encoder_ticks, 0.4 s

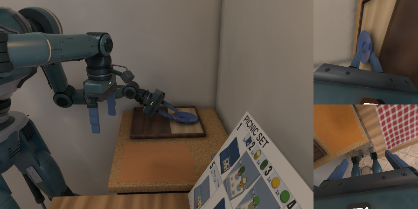R joints 100 30 -99 109 -83 83 -103, 409 -81 210, 0 0 -100, 0 -100 0, 110. L joints -3 19 8 101 13 -42 98, 529 384 42, 85 13 -52, -51 -8 -86, 26. Torso joints 431. Camera 719 -799 549, -20 91 -36, 98 21 -2
3185,2391,919,3285,1101,2996,881,110,2015,2267,2135,3202,2199,1574,3160,26,431

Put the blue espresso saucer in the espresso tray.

3185,2390,919,3284,1101,2996,881,110,2014,2267,2135,3202,2197,1575,3160,46,431
